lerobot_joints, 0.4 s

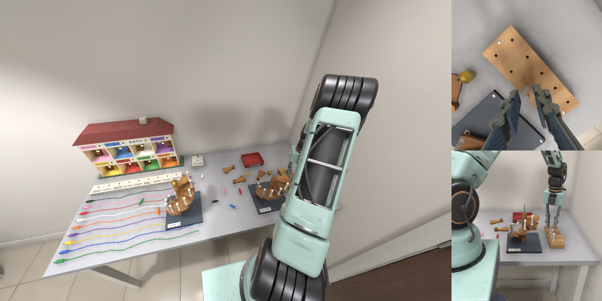R joints 38 43 -3 95 2 42 -14, 436 -340 83, 0 -1 -100, -45 -89 1, 24. Torso joints 385. Base. Camera 2 118 729, 73 -15 -67, -21 -98 0
{"j1.pos": 37.7, "j2.pos": 42.9, "j3.pos": -2.6, "j4.pos": 95.2, "j5.pos": 1.9, "j6.pos": 41.8, "j7.pos": -14.3, "grip.pos": 17, "t1.pos": 385.3, "forward.pos": 0.0, "left.pos": 0.0, "turn_left.pos": 0.0}

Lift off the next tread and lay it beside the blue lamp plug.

{"j1.pos": 38.1, "j2.pos": 40.0, "j3.pos": -2.1, "j4.pos": 95.3, "j5.pos": 1.5, "j6.pos": 44.8, "j7.pos": -16.0, "grip.pos": 26, "t1.pos": 385.4, "forward.pos": -0.2, "left.pos": 0.0, "turn_left.pos": 0.0}
